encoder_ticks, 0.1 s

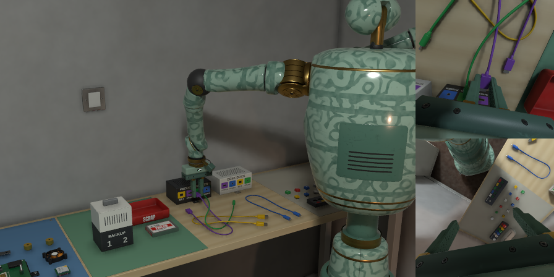R joints 119 1 -109 102 136 -81 115, 344 55 366, 0 0 -100, 0 100 0, 110. L joints 54 90 -115 84 109 -30 38, 182 613 59, 2 1 -100, -68 73 -1, 18. Torso joints 426. Base. Camera -1538 72 812, 92 27 -28, 27 -96 -1
3399,2054,806,3206,3591,1132,3361,110,2667,3075,743,3009,3286,1709,2476,18,426,0,0,2048

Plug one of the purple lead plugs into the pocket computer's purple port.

3400,2055,806,3208,3591,1133,3362,110,2659,3037,746,2941,3354,1707,2431,0,426,0,0,2048
